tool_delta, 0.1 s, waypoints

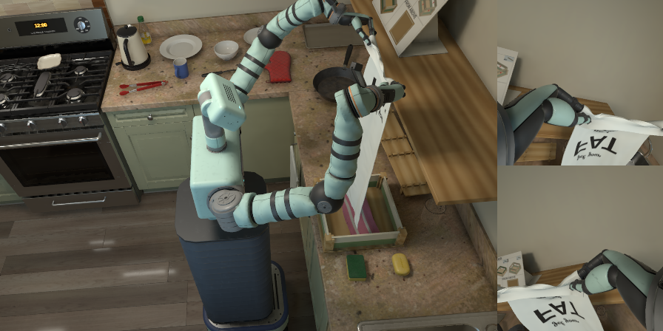R 322 725 882, 17 45 88, 98 0 -19, 0, tips 13 34 105, 18 42 105, 4 40 106. L 309 724 1086, 27 46 -85, -95 0 -30, 0, tips 14 -35 105, 19 -43 106, 5 -40 105. Base. Camera 2421, -5 76 65, 100 7 0

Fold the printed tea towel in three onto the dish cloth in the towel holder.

R501500502501499499501t504527487i498481491m500490494 L500499499500502500500t502472487i496518491m500508495 B500500500
